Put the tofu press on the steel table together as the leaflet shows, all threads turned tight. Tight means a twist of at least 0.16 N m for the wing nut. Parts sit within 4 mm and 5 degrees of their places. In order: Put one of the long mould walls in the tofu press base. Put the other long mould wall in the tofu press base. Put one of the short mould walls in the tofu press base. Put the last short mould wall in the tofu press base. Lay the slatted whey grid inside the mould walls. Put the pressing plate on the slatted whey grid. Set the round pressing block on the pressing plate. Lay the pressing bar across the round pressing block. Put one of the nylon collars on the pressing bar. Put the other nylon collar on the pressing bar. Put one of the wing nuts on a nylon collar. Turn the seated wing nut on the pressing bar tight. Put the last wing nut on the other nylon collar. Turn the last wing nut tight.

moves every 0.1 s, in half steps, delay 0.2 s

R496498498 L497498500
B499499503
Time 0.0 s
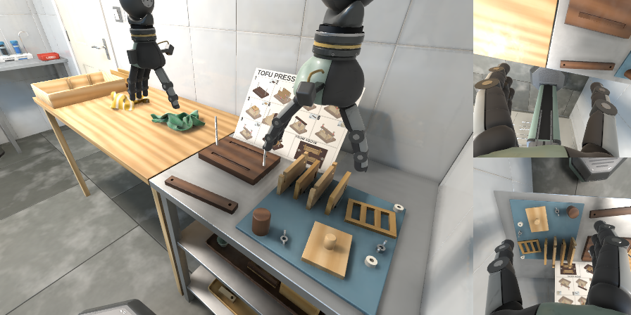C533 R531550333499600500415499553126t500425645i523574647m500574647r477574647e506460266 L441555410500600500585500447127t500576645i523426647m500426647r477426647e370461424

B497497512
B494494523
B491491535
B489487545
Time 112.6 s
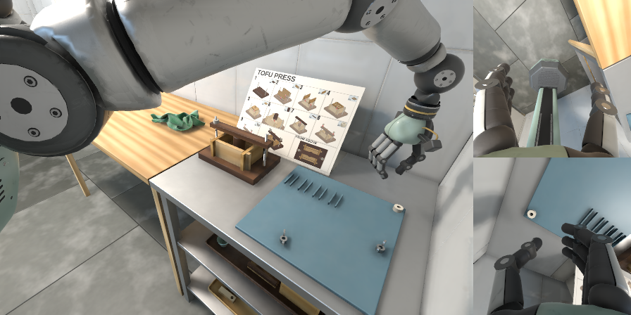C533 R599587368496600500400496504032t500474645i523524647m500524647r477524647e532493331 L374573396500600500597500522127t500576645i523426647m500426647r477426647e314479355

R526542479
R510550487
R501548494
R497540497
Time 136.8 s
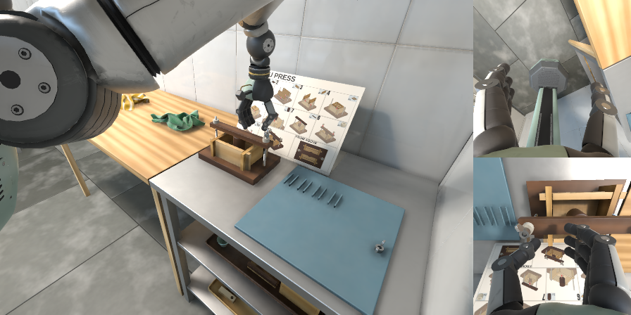C533 R515579418500600500418500557038t500472644i523528646m500528647r477528646e519480348 L374573396500600500597500522127t500576645i523426647m500426647r477426647e314479355

R516498466500488500500t500497501
R507498461500488500500
R496498460500488500500t500496502
R484498461500490500500t500496501
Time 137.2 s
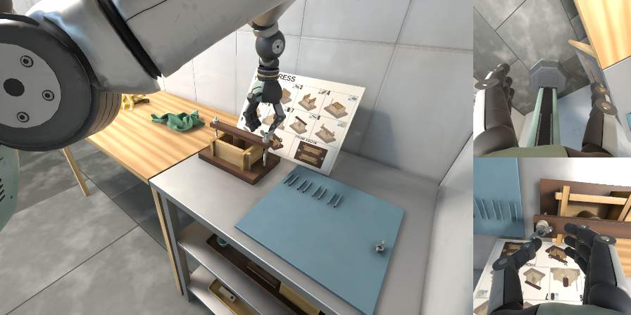C533 R520579414500600500413500549037t500473644i523528646m500528647r477528646e522481343 L374573396500600500597500522127t500576645i523426647m500426647r477426647e314479355

R474498467499490498500t500496501
R467496478499488498500
R464498491500488500500
R463498502500488500500t500501500
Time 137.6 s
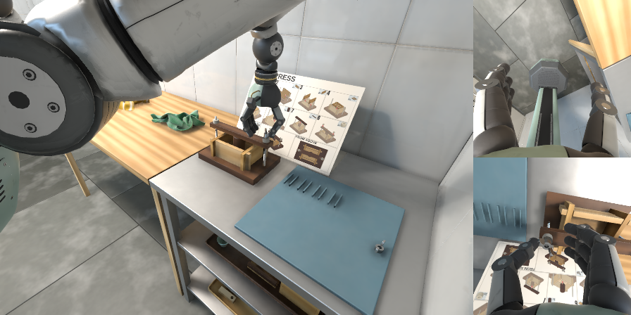C533 R517579407500600500409500542042t500468646i523528646m500528647r477528646e525482337 L374572395500600500597500522127t500576645i523426647m500426647r477426647e314479355

R467498514500490500500
R474498521501490502500t500503499
R486498527501488502500t500504499
R497498528500488500500t500505499
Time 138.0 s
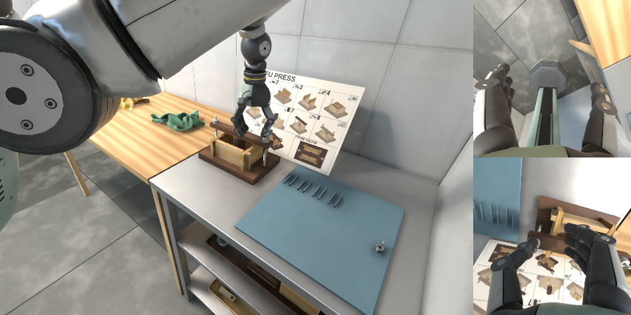C533 R510579408501600500406501534044t500466646i523528646m500528647r477528646e524481339 L374573396500600500597500522127t500576645i523426647m500426647r477426647e314479355

R510496528502488499500t500505499
R520496522502488499500
R527498511500488500500
R534500501500488500500
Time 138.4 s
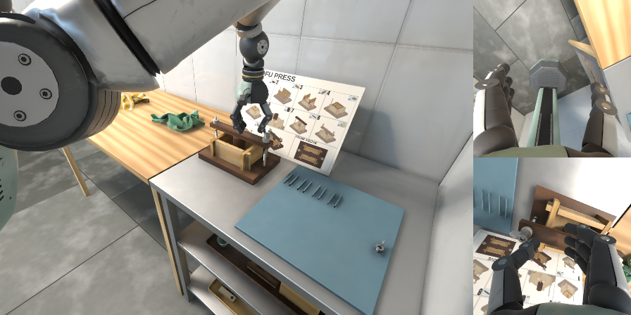C533 R510579414501600500403500526039t500472645i523528646m500528647r477528646e520479345 L374573396500600500597500522127t500576645i523426647m500426647r477426647e314479355

R534498488500488500500
R530498476500488500500t500497501
R520498468502488499500t500496501
R511498463502490499500t500495501
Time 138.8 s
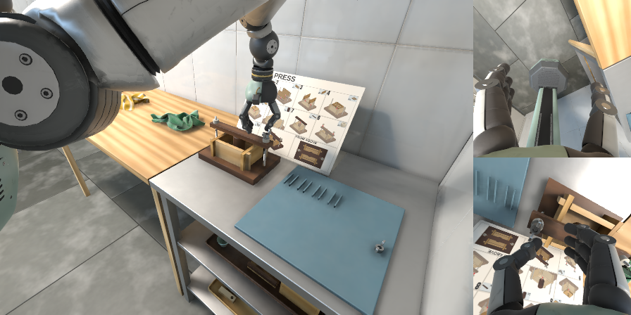C533 R517579415500600500401500517036t500474644i523528646m500528647r477528646e520479345 L374573396500600500597500522127t500576645i523426647m500426647r477426647e314479355

R500498459500490500500e510496474
R490498459500488500500t500496501
R478496466500488500500
R470498475500490500500t500499500
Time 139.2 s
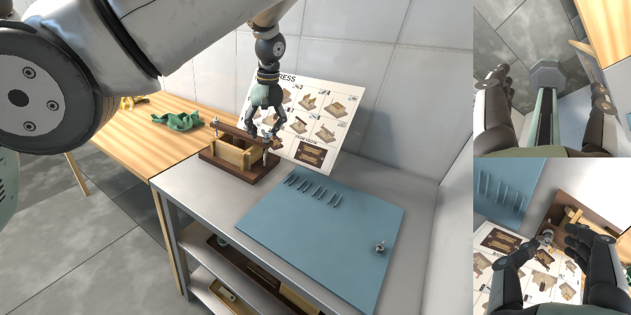C533 R519580407500600501400500508040t500470645i523528646m500528647r477528646e524479338 L374573396500600500597500522127t500576645i523426647m500426647r477426647e314479355

R466498486499490498500
R463498496500488500500t500502499
R466498509500488500500t500503499
R471498518500488500500t500504499
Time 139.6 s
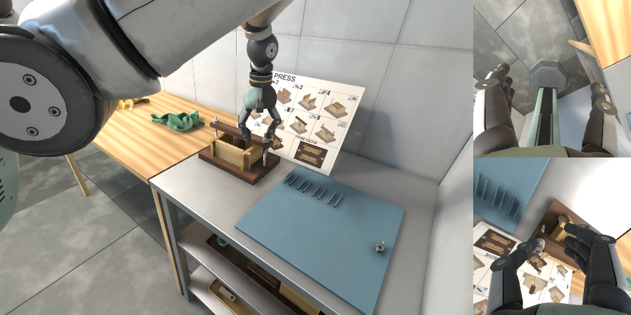C533 R513580403501600501400501500044t500466646i523528646m500528647r477528646e524478334 L374572396500600500597500522127t500576645i523426647m500426647r477426647e314479355

R482498525500488500500t500505499
R493498529500488500500t500505499
R508496529500488500500t500504499
R519498523500488500500t500503500
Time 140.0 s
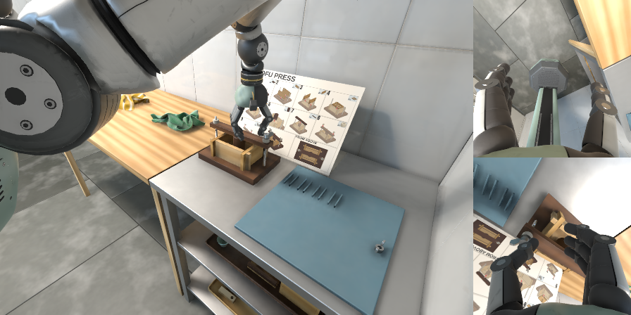C533 R509580408501600500400501491041t500469645i523528646m500528647r477528646e522477339 L374572395500600500597500522127t500576645i523426647m500426647r477426647e314479355

R528498516
R533498506t500499501
R533498496t500497501
R531500485t500495501
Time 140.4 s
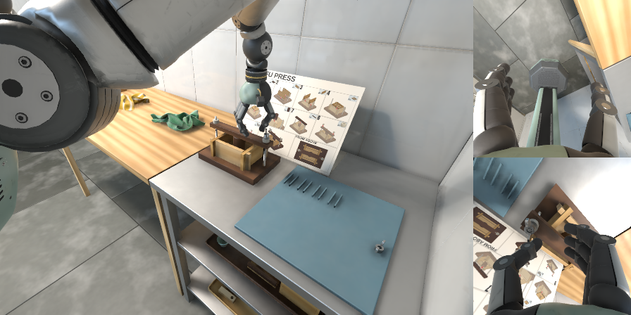C533 R512580413501600500401501485036t500475644i523528646m500528647r477528646e519476344 L374573396500600500597500522127t500576645i523426647m500426647r477426647e314479355

R524500473t500494501
R516498466t500494501
R504498463t500494501
R493496462t500496501
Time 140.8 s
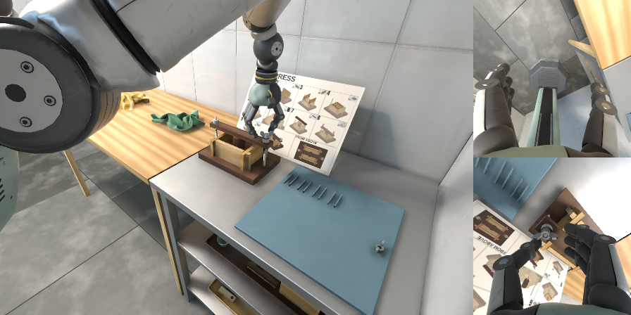C533 R519580410500600500401500485038t500472644i523528646m500528647r477528646e521477341 L374573396500600500597500522127t500576645i523426647m500426647r477426647e314479355

R481496467
R471498474
R467498485t500502500
R463498496
